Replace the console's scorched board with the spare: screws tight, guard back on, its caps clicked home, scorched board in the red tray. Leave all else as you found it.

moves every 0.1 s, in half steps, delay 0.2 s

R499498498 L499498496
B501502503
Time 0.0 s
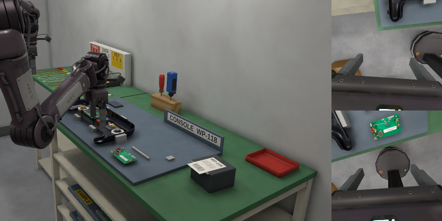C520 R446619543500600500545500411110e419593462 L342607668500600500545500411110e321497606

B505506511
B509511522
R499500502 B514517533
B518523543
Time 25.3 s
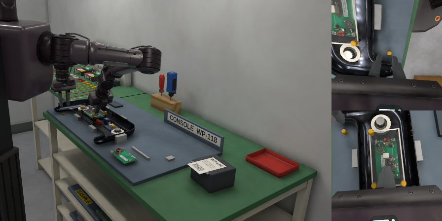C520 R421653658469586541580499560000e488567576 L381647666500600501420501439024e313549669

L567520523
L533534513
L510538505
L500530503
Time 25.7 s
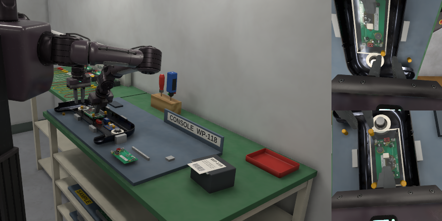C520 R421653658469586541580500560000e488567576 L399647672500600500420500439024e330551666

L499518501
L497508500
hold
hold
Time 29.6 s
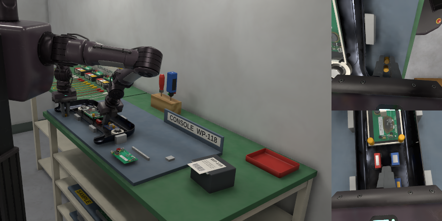C520 R435658638469586540580500561000e489564551 L382661660500600500421500439012e317558670

R497520497
hold
hold
hold
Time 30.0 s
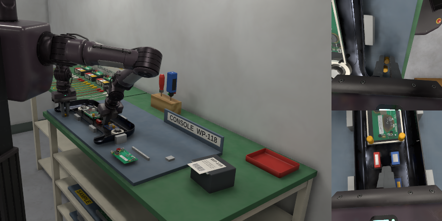C520 R435659638469586542580499560000e489564551 L382661659500600501420500439012e317558670

L500500500500500500512
hold
hold
hold
L497496500
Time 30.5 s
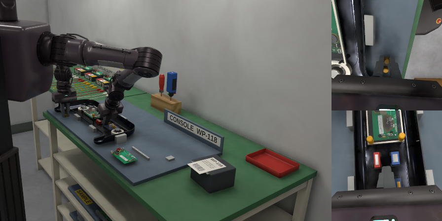C520 R435659638469586541580499560000e489564551 L382661660500600501420500439013e317558670

L497482500
L500464500e499474499
L506440500
L516424499
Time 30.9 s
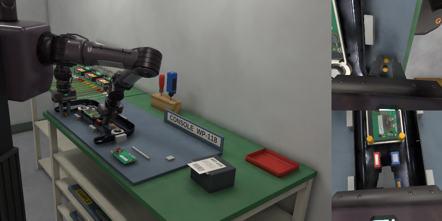C520 R435659638469586541580499560000e489564551 L382659659500600501420500439024e317557670

L548440497e536470492
L582468495497498500500e579466480
L606488495e608478467
L618496493500500500500
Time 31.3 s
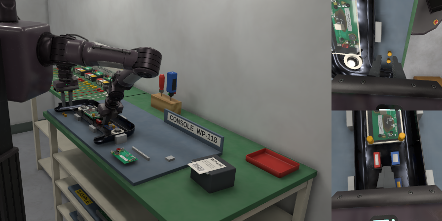C520 R435659638469586541580499560000e489564551 L387646659500600501420501439024e320549669

L622500491
L618502493
L589504494
L541504498
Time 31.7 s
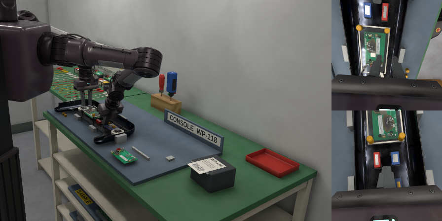C520 R435659638469586541580500560000e489564551 L413644658500600499421500439024e344548660

R497520497496500498500 L507502502
hold
hold
hold
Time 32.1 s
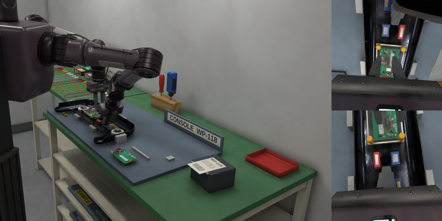C520 R435659638469586541580500561000e489564552 L425645657500600500421500439024e355551652

hold
hold
L517504498489500491500
L534510496480502483500
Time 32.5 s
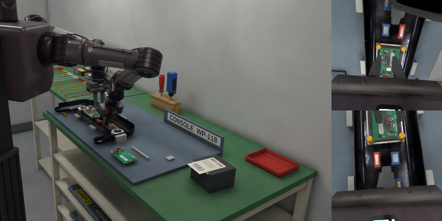C520 R435659638469586541580500561000e489564552 L425645657500600500421500439024e355551652

L533522497478502485500
L526534498482500486500
L514532498
L503524500497500497500
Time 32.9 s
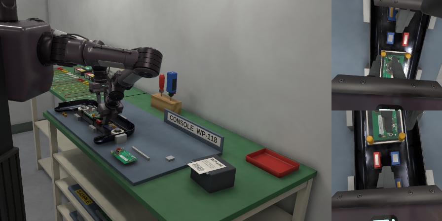C520 R435659638469586541580500561000e489564552 L431648656509599488420500440024e354555653

L499512499
hold
hold
L499500501500500500476
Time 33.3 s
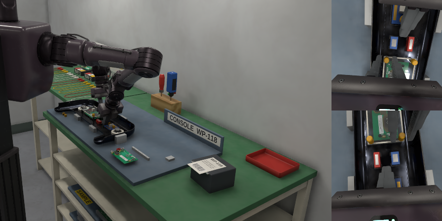C520 R435659638469586541580500561000e489564552 L433653656512598483420500440024e355560653

hold
hold
hold
hold
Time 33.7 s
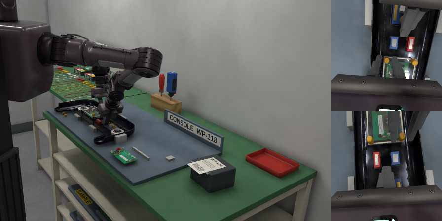C520 R435659638469586541580500561000e489564552 L433653656512598483420500440019e355560653

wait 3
L497490500
L497480500
L496460498
L490446498
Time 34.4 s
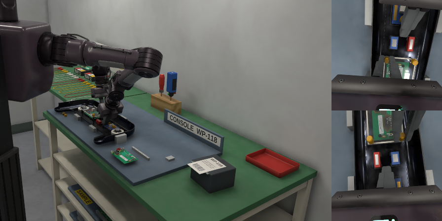C520 R435659638469586541580500561000e489564552 L433653656512598484420500440012e355560653

L462462497
L434474498e433474545
L404486498e408478551
L386498496e393486549
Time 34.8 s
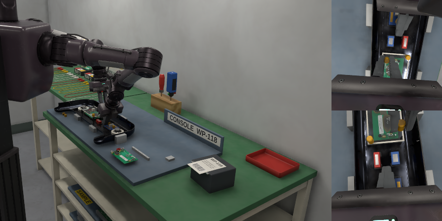C520 R435659638469586541579500561000e489564552 L430645656512598484420500439012e350555657

L379502494
L381502495
L394512494
L414522495
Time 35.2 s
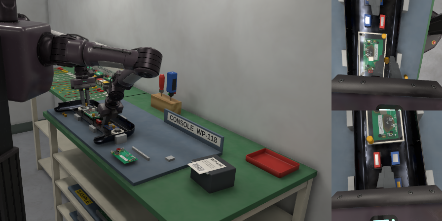C520 R435659638469586541579500561000e489564551 L406643655513598484421501439012e326551667

L443540497
L469556499
L489556499
L497550500e510520502
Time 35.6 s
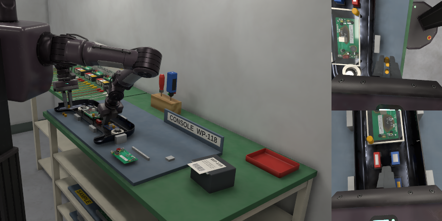C520 R435659638469586541580499561000e489564551 L387648654513598484420500439012e309554670

L500536500
L499522501
L499512501
hold
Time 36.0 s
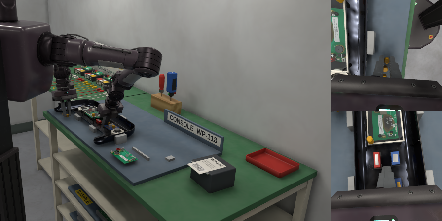C520 R435659638469586541580500561000e489564552 L386659654512598483420500440012e310559670

hold
L499500499500500500512
hold
hold
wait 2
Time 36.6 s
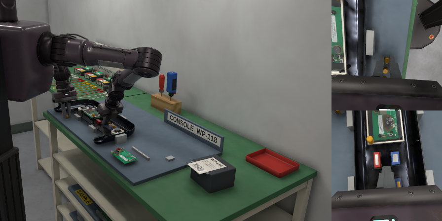C520 R435659638469586541580500561000e489564552 L386661654512598484420500439012e311560670

hold
L499496501
L499482501
L500464500
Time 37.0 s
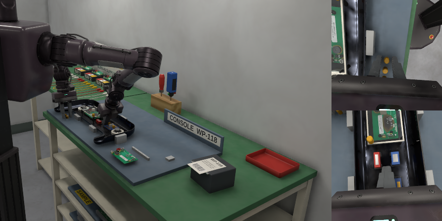C520 R435659638469586541580500561000e489564552 L386661654512598483420500439024e311560670

L504442499
L516426496503500500500
L546442491507500505500
L577468481511500509500
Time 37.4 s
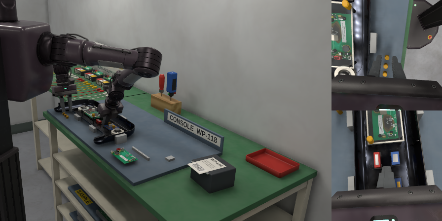C520 R435659638469586541580500561000e489564552 L386653654512598484420500439024e309556670

L600488476514500512500e634484469
L607500475515500513500e644490453
L596508475515500511500e624500446
L576514479511500506500e596506448
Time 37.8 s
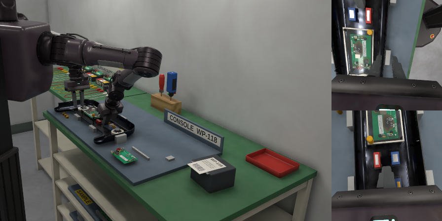C520 R435659638469586541580500561000e489564552 L402644651507599491420500439024e328550667

L546526491507500505500
L519538497504500502500
L504536499
L500524500
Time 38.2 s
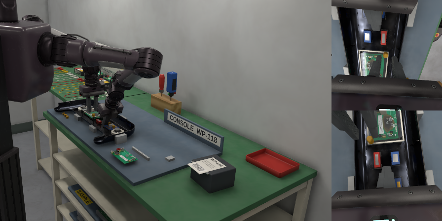C520 R435659638469586541579500561000e489564552 L419649646499600500421499439024e351552656

L499512501
hold
hold
hold
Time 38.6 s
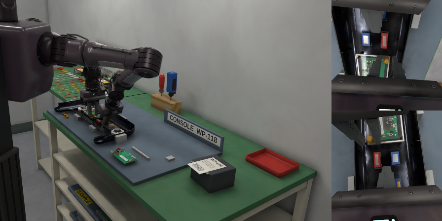C520 R435659638469586541579500561000e489564552 L420654646500600500421500439024e352555655

L497498500500500500476
hold
hold
hold
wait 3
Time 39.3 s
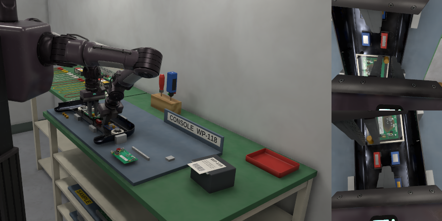C520 R435659638469586541579500561000e489564552 L420653646500600501421500439013e352555655

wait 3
L497492500
L497482500
L497464500
L492458500
L470462503
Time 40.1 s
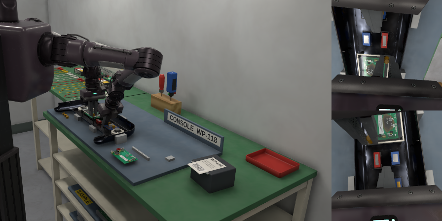C520 R435659638469586541579500561000e489564552 L420652646500600500420500439012e352554655

L442472507
L413486512e428466536
L395500509e418464534
L401512507e424484529
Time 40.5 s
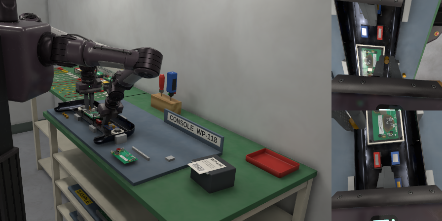C520 R435659638469586541579500561000e489564552 L413644647500600501421500439012e345549659

R499518496 L422526506e439504523
R499508496 L453544505
R499494496 L477556502
R499466496 L490554498e498540507
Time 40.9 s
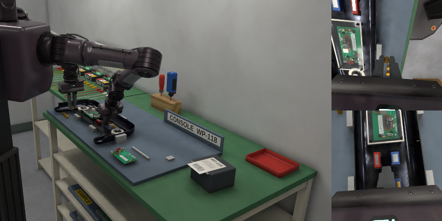C520 R435659638469586541580499561000e489564552 L392646649500600501421501439012e328545666

R497434497 L494544497e501538504
R494424497 L494530497
R494426497 L497520497
R497436500 L499510499
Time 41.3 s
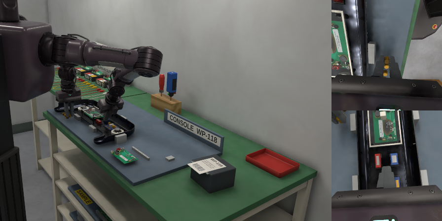C520 R436652638469586540580500561000e488563548 L390658650500600500421500439012e327553667

R500450500
R499466499
R497478500
R497488500 L497500500
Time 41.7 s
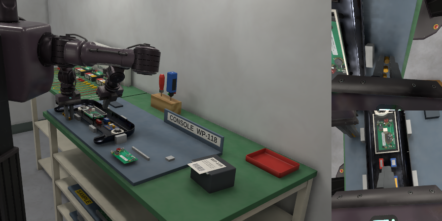C520 R435638638469586540580500560000e487561544 L389661649500600500421500439012e328555667

hold
hold
hold
hold
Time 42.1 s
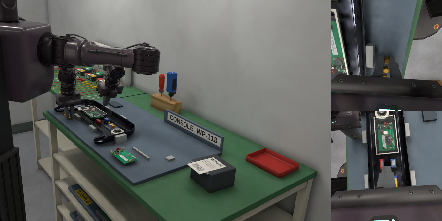C520 R435635638469586540580500560000e487560544 L389661649500600500421500439012e328555667

hold
R494500497 L497500497
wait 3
R511492509500508500540 L497500497500500500516
R526486522500516500540
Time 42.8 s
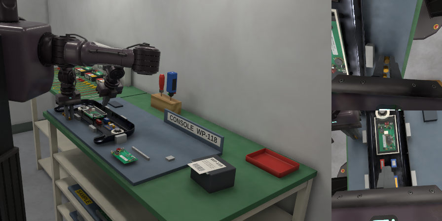C520 R435635638469586540580500561000e487560544 L389661649500600500421500439012e328555667

R549478545497532500540
R572468564497546500540
R587460575497554500540e509496549
R593458578497558500540e510490561
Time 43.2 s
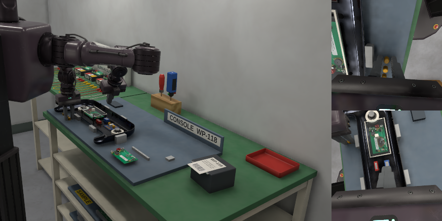C520 R442632643475587543587501549005e488560546 L389661649500600500421500439027e328555667

R594458579497560500529e508488571 Le503498497
R596458578496560498500e503488578 L497498500
R596456578496560498500e500488586 L497484500
R594456577497560500500e494484595 L497466500
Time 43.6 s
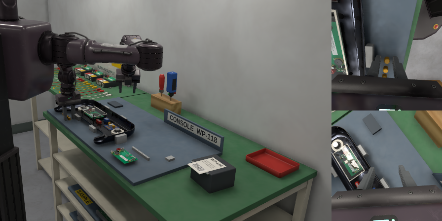C520 R462624661494588547600503507062e490559558 L389661649500600500421500439028e328554667

R594456577497562500500e486476600 L501444499
R594458574496560498500e477476608 L510428505
R589460571496556498500e467470606 L533438519
R579466563497552500500e458464603 L559460532
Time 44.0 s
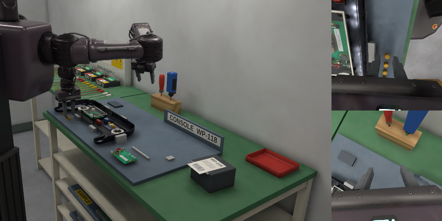C520 R484615679515589542592503461062e488555577 L390654649500600500421500439028e327550667

R568468551499544499500e455468593 L580482543
R553476538497534497500 L591494549
R534484526499522499500 L576508542
R518488514500512500500 L555518531
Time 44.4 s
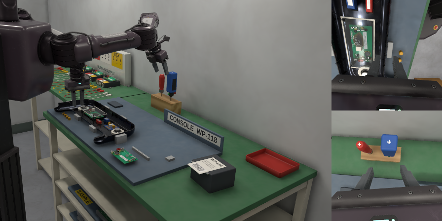C520 R503606693529591531570502428062e480547598 L402644657499600500421500439028e335546664

R504494502499506499500 L529530517
L510536505500500497500
L500534500
R496498498 L497522500
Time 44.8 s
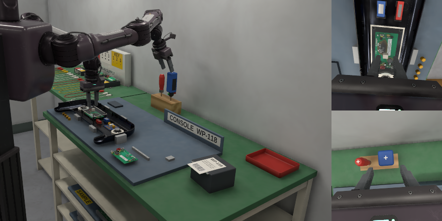C520 R509604697533591526561500421062e475546607 L416648664499600500421499439028e347550658

L497510500
hold
hold
hold
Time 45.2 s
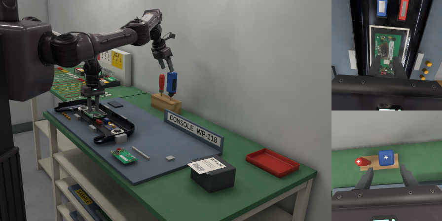C520 R508604697533591525561500421062e475546607 L416654664500600500421500439028e348554658

hold
hold
R496496496
hold
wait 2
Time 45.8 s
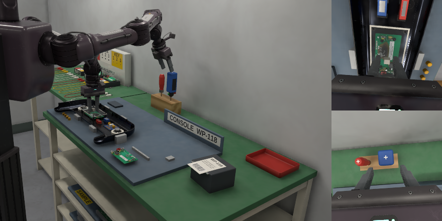C520 R508604697533591525561500421062e475546607 L416654664500600500421500439028e348554658

R500508500 L496498498500500500472
R505522506
R512538510500502500500 L497498497
R519550515
R520556517
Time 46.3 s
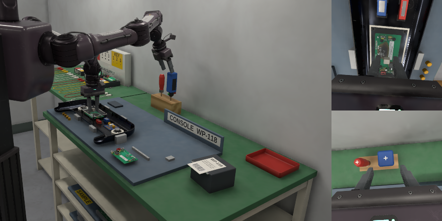C520 R509606698533591525561500421062e474547608 L416654664500600500421500439028e348554658

R519558515501500499500
R516552512 L496498498
R512540508
R507526505
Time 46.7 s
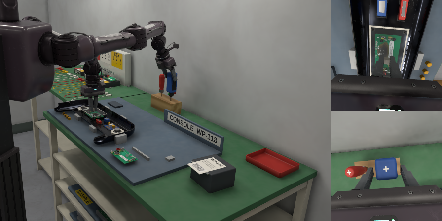C520 R514619702533591525560500420062e471553613 L416653664500600500421500439013e348553658

R503516500
hold
hold
hold
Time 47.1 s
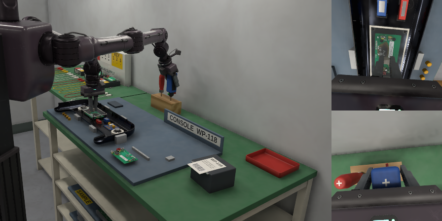C520 R517627704533591525560500420062e468557617 L416653664500600500421500439013e348553658

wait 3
R495498494
hold
hold
R495496494500500500460 L497488497
R495496494500500500460 L497474497
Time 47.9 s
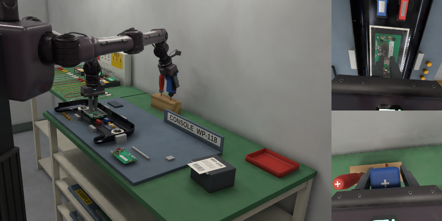C520 R517627704534591526560500420062e468557617 L416653664500600500421500439013e348553658

R495496494500500500460 L496458498
R495498494 L493450493
L486456467
L474468439
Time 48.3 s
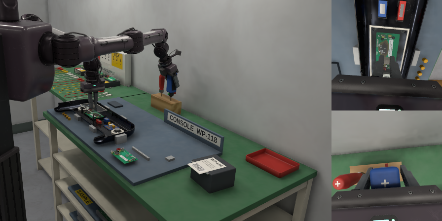C520 R517627704533591525560500420062e468557617 L416647664500600500421500439013e347551658

L466482415e483488508
R495496494500500500460 L459494396e488494505
R495496494500500500460 L458500389e500488497
R495496494501500499490 L459504396e509486492
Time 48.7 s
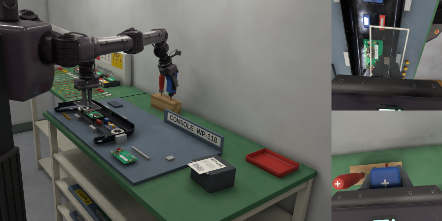C520 R517627704533591525560500420042e468557617 L411641649500600500421500439013e342546660

R495486494501500499490 L467516416e513504494
R496472496500500500490 L477532442e511518498
R497450497 L484552468
R494432497 L491560487e510546502
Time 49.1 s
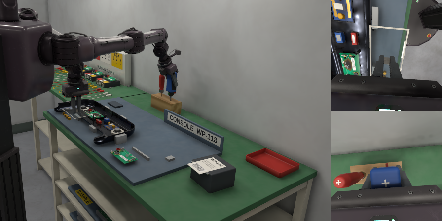C520 R517625704534591526560501420042e469556616 L403644629500600500421500439013e343544660

R493422495 L496554496e507548502
R495428494e478466515 L497540497
R496446493 L497526497
R495464494 L497518500
